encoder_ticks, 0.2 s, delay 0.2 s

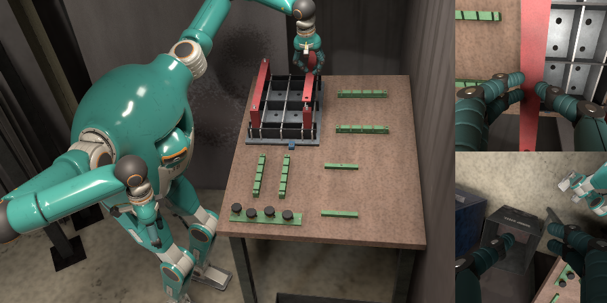R joints 26 111 17 132 -61 93 99, 310 -322 258, 0 0 -100, -68 73 0, 39, tips 0 -29 146, 12 27 147, -12 27 147. L joints 104 120 -87 111 -75 83 -148, 365 509 204, 5 2 -100, -95 -31 -5, 11, tips 0 13 144, 12 -15 146, -12 -16 146. Torso joints 433. Base. Camera 975 -823 1267, -44 57 -69, 86 49 -14
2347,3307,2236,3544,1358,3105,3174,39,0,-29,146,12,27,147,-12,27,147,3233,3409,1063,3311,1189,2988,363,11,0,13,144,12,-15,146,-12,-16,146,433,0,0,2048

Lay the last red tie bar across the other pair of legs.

2348,3304,2237,3545,1357,3107,3175,39,0,-29,146,12,28,147,-12,28,147,3216,3397,1050,3303,1192,2978,364,0,0,-14,127,12,8,134,-12,7,135,433,0,0,2048
